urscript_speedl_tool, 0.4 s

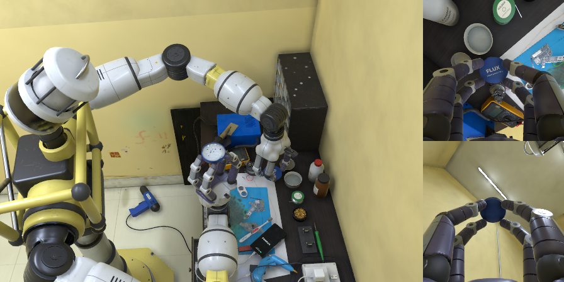R -49 1008 814, 0 -100 0, -71 0 -70, 38, tips 30 -31 233, 29 33 234, -29 30 233, -29 -32 233. L 197 1417 1070, 4 100 -1, -66 2 -75, 45, tips 30 34 234, 29 -37 235, -29 -37 234, -29 40 235. Camera 1488, -4 75 66, 100 6 0

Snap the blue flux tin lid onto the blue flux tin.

speedl(in_tool([0.000, 0.000, 0.000, 0.00, 0.00, 0.00]), a=5) # right
rq_move(226) # right
set_thumb([0.000, 0.000, 0.000]) # right
set_index([0.000, 0.000, 0.000]) # right
set_middle([0.000, 0.000, 0.000]) # right
set_ring([0.000, 0.000, 0.000]) # right
speedl(in_tool([0.005, 0.018, -0.153, 0.00, 0.00, 0.20]), a=5) # left
rq_move(217) # left
set_thumb([0.000, 0.000, 0.000]) # left
set_index([0.000, 0.000, 0.000]) # left
set_middle([0.000, 0.000, 0.000]) # left
set_ring([0.000, 0.000, 0.000]) # left
